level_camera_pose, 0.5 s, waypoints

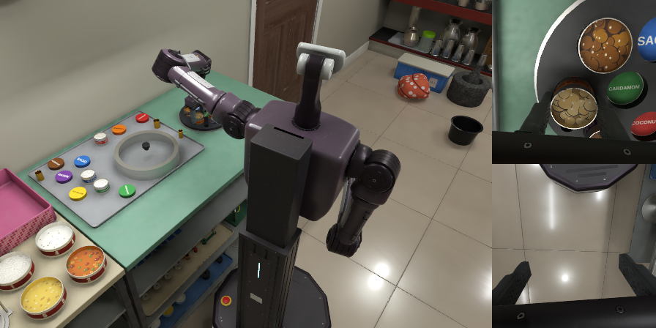R 425 1119 1097, 0 100 0, -86 0 51, 110. L -184 1011 1428, 0 100 0, 54 0 84, 51. Base. Camera 1851, 2 67 74, 100 -3 0
R606780524500600500414500551110 L454753607500600500554500584051 B500500500

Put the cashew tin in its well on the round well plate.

L454754607500600500554500584066
